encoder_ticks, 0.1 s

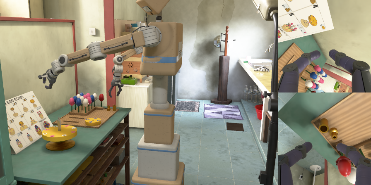R joints 65 39 -96 75 -57 -27 69, 442 -372 139, 21 -16 -97, 61 79 0, 47, tips 0 -32 146, 0 31 147. L joints 76 10 -106 20 -13 24 -88, 720 186 332, 68 -47 -56, 50 -26 83, 16, tips 0 16 146, 0 -16 147. Torso joints 693. Base. Camera -281 1789 691, 23 -95 -23, -97 -23 -1
2784,2495,956,2898,1395,1738,2831,47,0,-32,146,0,31,147,2918,2164,847,2270,1901,2321,1047,16,0,16,146,0,-16,147,693,0,0,2048

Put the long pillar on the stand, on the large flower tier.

2782,2494,956,2893,1399,1739,2828,47,0,-32,146,0,32,147,2918,2164,847,2270,1901,2321,1047,16,0,17,146,0,-16,147,693,0,0,2048
